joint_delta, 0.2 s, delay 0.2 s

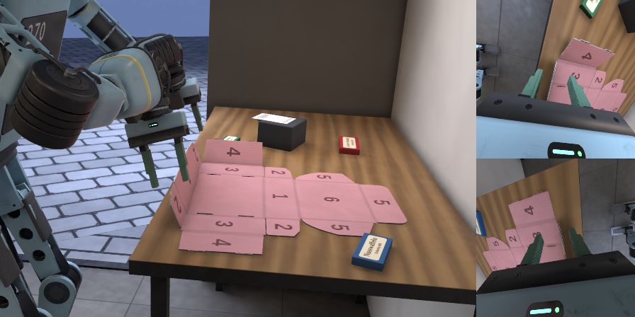R joints 71 38 -83 123 43 -102 172, 389 -175 101, 28 -22 -94, -96 0 -29, 50. L joints 50 33 -60 124 28 -113 157, 385 181 103, 29 21 -93, 96 1 30, 50. Torso joints 488. Base. Camera 530 -1164 480, -1 95 -32, 100 3 5

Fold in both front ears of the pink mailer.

R500500500500501500499500 L495501496506495499503500 B500500500
